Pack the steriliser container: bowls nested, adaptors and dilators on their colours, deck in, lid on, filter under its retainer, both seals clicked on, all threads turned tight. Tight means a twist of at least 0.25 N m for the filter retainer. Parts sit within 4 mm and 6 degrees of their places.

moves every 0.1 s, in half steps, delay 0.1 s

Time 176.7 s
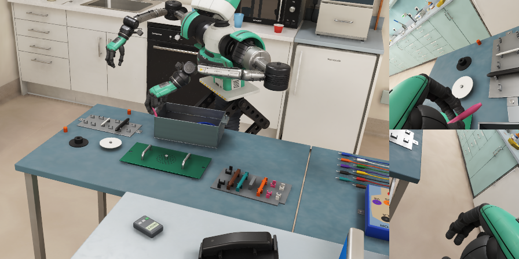C527 R415697807500600500426500433025t515527625i524567626m506566625r490540566l479539560e482645893 L478696664485599496594516532004t515463624i524444625m506444625r490457556l478458551e594652662

L555510458500462498500
L555510458500462498500
L555510458500464498500e533520519
L555510458500464498500e531520519
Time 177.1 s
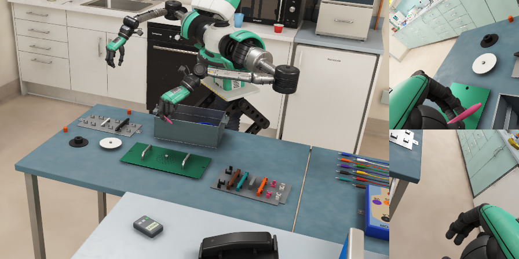C527 R415697807500600500426500433025t515527625i524567626m506566625r490540566l479539560e482645893 L490698654487599493581515556004t515463624i524444625m506444625r490457556l478458551e603655666

L555510456500462498500e528522518
L555508458500462498500
L557510458501464496500
L555510458501464496500
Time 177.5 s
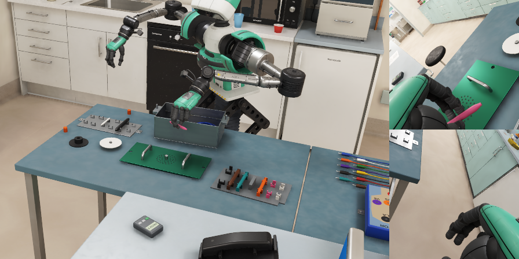C527 R415697807500600500426500433025t515527625i524567626m506566625r490540566l479539560e482645893 L502700645490599490563514576004t515463624i524444625m506444625r490457556l478458551e609659670

L555510458500462498500
L555510458500462500500
L555510458500464498500
L555510458500464498500
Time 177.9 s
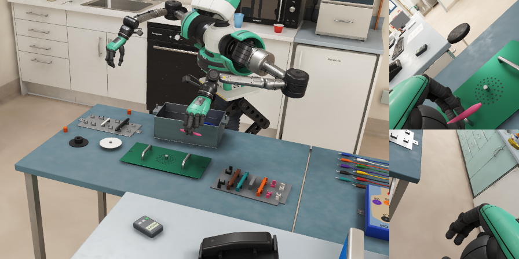C527 R415697807500600500426500433025t515527625i524567626m506566625r490540566l479539560e482645893 L514702636494599489540513591004t515463624i524444625m506444625r490457556l478458551e612661673

L555510456500462500500e509510509
L555508456500462500500e511510510
L555508458500464500500e505508507
L555508458500464500500
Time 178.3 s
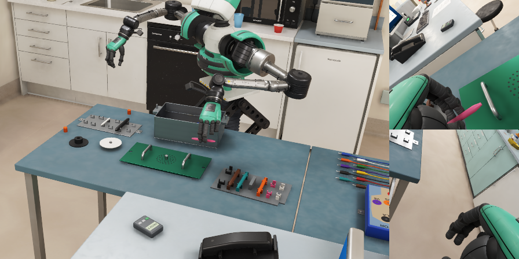C527 R415697807500600500426500433025t515527625i524567626m506566625r490540566l479539560e482644893 L526704626497599488514512598004t515463624i524444625m506444625r490457556l478458551e615662676

L555512458502462498500
L553508456502462500500
L555510458500464500500
L555510458500464500500
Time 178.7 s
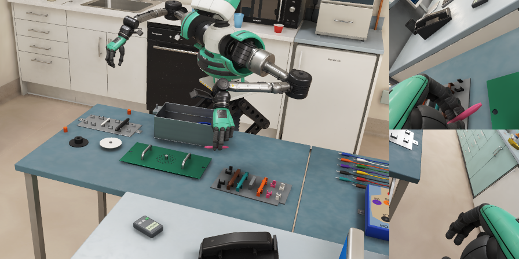C527 R415697807500600500426500433025t515527625i524567626m506566625r490540566l479539560e482645893 L538707617500599489486511598004t515463624i524444625m506444625r490457556l478458551e615662676

L555508458500462500500e496504497
L553508458500462500500e493504495
L553510456502464500500e491500493
L555510456502464500500
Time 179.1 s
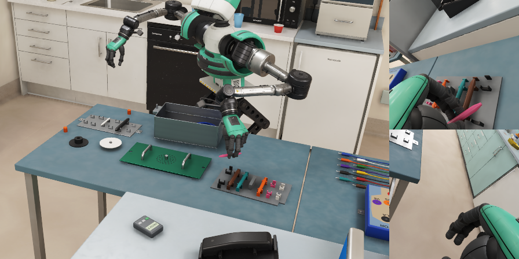C527 R415697807500600500426500433025t515527625i524567626m506566625r490540566l479539560e482645893 L550709607503599490460510591004t515463624i524444625m506444625r490457556l478458551e614663675

L555510458500462500500
L555508458500462500500
L555508458500464500500
L555508458500464500500
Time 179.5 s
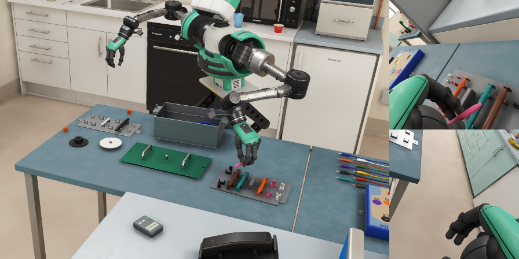C527 R415697807500600500426500433025t515527625i524567626m506566625r490540566l479539560e482645893 L562711598505600492436509577004t515463624i524444625m506444625r490457556l478458551e611661673

L553510458502462500500
L553510456502462500500
L553508458500464500500
L551508461500466502500
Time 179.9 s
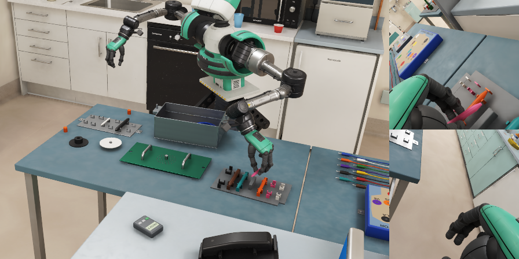C527 R415697807500600500426500433025t515527625i524567626m506566625r490540566l479539560e482645893 L574713589506600495418508556004t515463624i524444625m506444625r490457556l478458551e606658669

L544508464500470502500
L530518476500480500500
L514526488498490498500
L505520495
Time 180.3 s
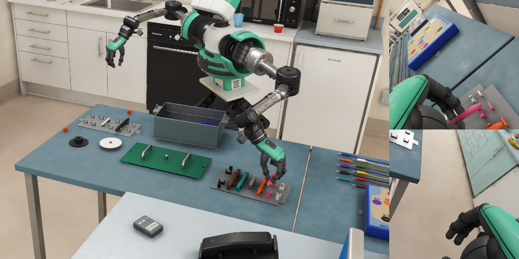C527 R415697807500600500426500433025t515527625i524567626m506566625r490540566l479539560e482645893 L582716582506600496409507540004t515463624i524444625m506444625r490457556l478458551e601656665

hold
hold
hold
L502510500504500503500
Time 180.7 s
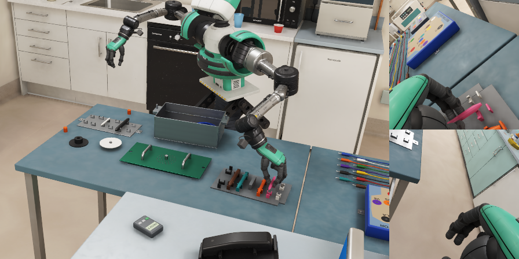C527 R415697807500600500426500433025t515527625i524567626m506566625r490540566l479539560e482645893 L582718582507600496408508539004t515463624i524444625m506444625r490457556l478458551e600656665

L502520500508498503500
L502522500
L500518500
L500510500
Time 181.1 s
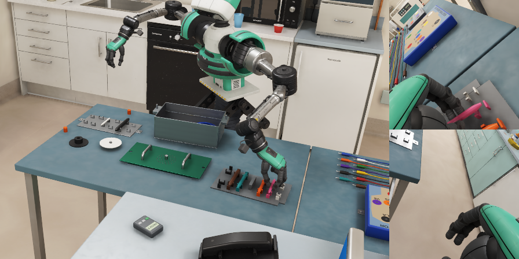C527 R415697807500600500426500433025t515527625i524567626m506566625r490540566l479539560e482645893 L582723582506600499408505539004t515463624i524444625m506444625r490457556l478458551e598655664

L500504500
L500500500
hold
Lt500491497i499505498m500504498
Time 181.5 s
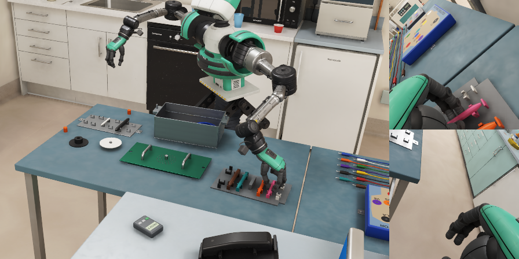C527 R415697807500600500426500433025t515527625i524567626m506566625r490540566l479539560e482645893 L582723582506600499408506539004t515463624i524444625m506444625r490457556l478458551e598655664

Lt500497499i500502499m500501499
Lt500501500i500499500m500499500
Li500498500m500499500
Lt500501500i500498500m500498500
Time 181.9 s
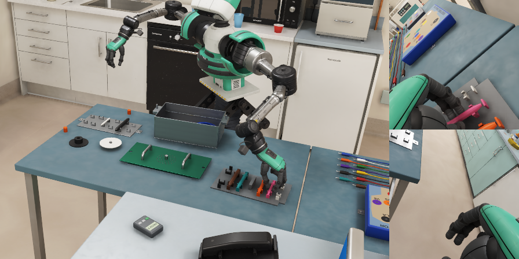C527 R415697807500600500426500433025t515527625i524567626m506566625r490540566l479539560e482645893 L582723582506600499408506539008t515465625i524442625m506442625r490457556l478458551e598655664

Lt500502500i500497500m500498500
Lt500504500i500496500m500496500
Lr500502502l500501502
Lr500501504l500501503
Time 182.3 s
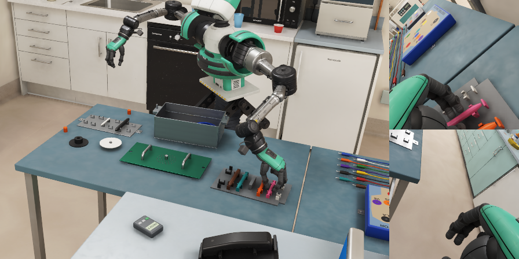C527 R415697807500600500426500433025t515527625i524567626m506566625r490540566l479539560e482645893 L582723582506600499408506539015t515468625i524438625m506438625r490458556l478458551e598655664

Lr500503505l501502505
Lr500501506l500501503
L500498500r500500504l501502503
L500494500r500499503l501502503
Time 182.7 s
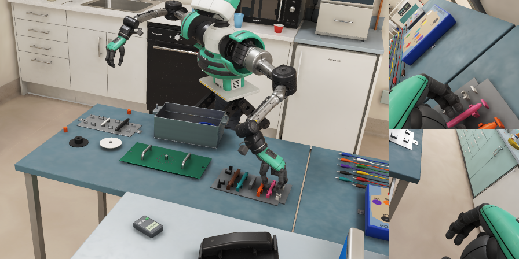C527 R415697807500600500426500433025t515527625i524567626m506566625r490540566l479539560e482645893 L582723582506600499408506539016t515469625i524438625m506438625r490460563l478460556e598655664

L502476502r500500502l501501503
L499458504r500500502
L484444514500510500500
L470440524500520500500r500500501
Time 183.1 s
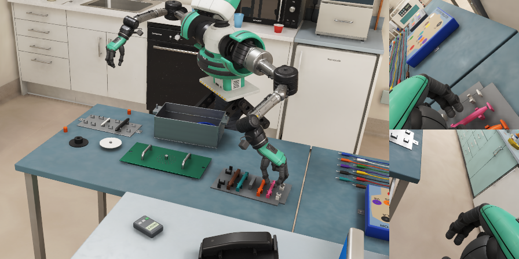C527 R415697807500600500426500433025t515527625i524567626m506566625r490540566l479539560e482645893 L581715583506600499409506541016t515469625i524438625m506438625r490459565l479461559e601656666

L456458534500528500500l500500501
L447480542498534500500
L440492545498536500500
L441494543500536500500
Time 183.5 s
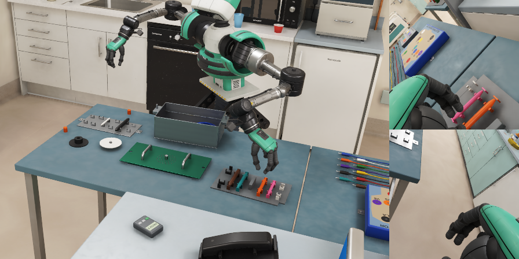C527 R415697807500600500426500433025t515527625i524567626m506566625r490540566l479539560e482645893 L570709591505600496421507561016t515469625i524438625m506438625r490459566l479461560e608658670

L443494544500536500500
L443492544498538500500
L440492545498538500500e514510512
L440494545500536500500e513510510
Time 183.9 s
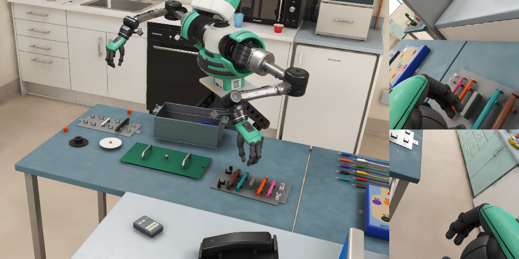C527 R415697807500600500426500433025t515527625i524567626m506566625r490540566l479539560e482645893 L557707601505600494441508580016t515469625i524438625m506438625r490459566l479461560e612659672

L441494543500536502500
L443494544500536500500
L443492544500538500500
L443492544500538500500
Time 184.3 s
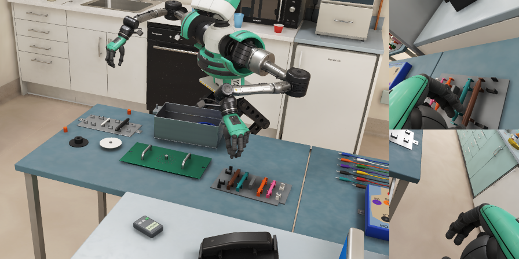C527 R415697807500600500426500433025t515527625i524567626m506566625r490540566l479539560e482645893 L545706611503600492465508593016t515469625i524438625m506438625r490459566l479461560e613660674

L443492544498536500500
L441492543498536502500
L441492543500538502500e498504500
L443492544500538500500e496504497
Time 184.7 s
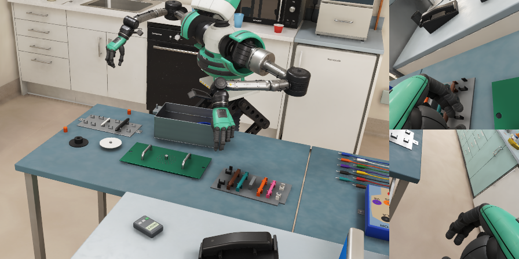C527 R415697807500600500426500433025t515527625i524567626m506566625r490540566l479539560e482645893 L532705620500600491492509599016t515469625i524438625m506438625r490459566l479461560e613659673

L443492544498536500500e489496492
L441494543498536500500e487494490
L441494543500538500500e487500492
L441492543500538502500
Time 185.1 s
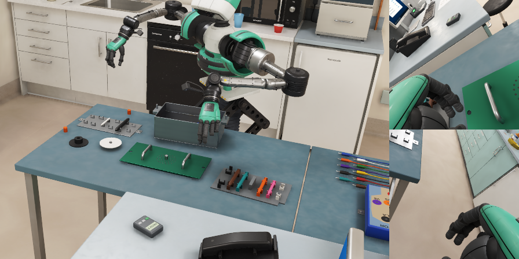C527 R415697807500600500426500433025t515527625i524567626m506566625r490540566l479539560e482645893 L519703630498599490519510598016t515469625i524438625m506438625r490459566l479461560e610659671

L441490543500536502500
L442494546500536502500
L441492543500536502500
L441492543500538502500
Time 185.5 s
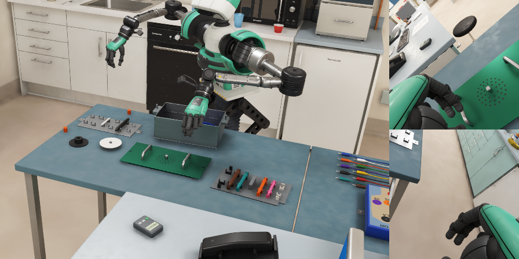C527 R415697807500600500426500433025t515527625i524567626m506566625r490540566l479539560e482644893 L506702639495599490545511589016t515469625i524438625m506438625r490459566l479461560e606657669

L441492543500538502500
L443492544499536504500
L443492544499536504500
L441492543500538502500
